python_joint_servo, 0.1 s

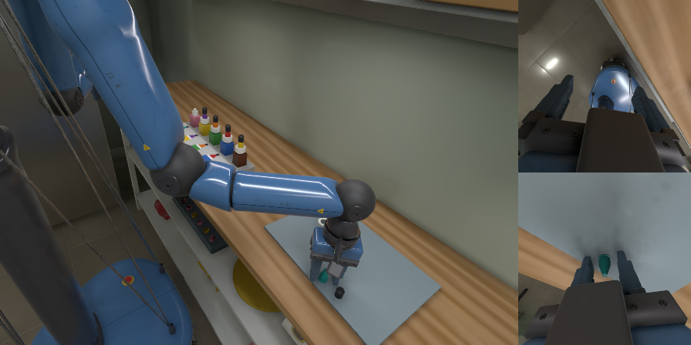R joints 45 15 80 0 -95 -88, 397 -531 22, 0 0 -100, 68 -73 0, 39. L joints 58 -12 127 0 -113 -17, 227 449 116, 3 4 -100, 66 -75 -1, 94. Torso joints 784. Base. Camera 9 -704 555, 55 61 -57, 78 -61 10
right.servo_j([0.782, 0.257, 1.396, -0.002, -1.654, -1.535])
right.gripper.move(0.039)
left.servo_j([1.013, -0.202, 2.219, 0.003, -1.974, -0.295])
left.gripper.move(0.094)
torso.move(0.784)
base.move(0.000, 0.000, 0.000)

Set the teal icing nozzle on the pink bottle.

right.servo_j([0.782, 0.257, 1.398, -0.002, -1.656, -1.535])
right.gripper.move(0.015)
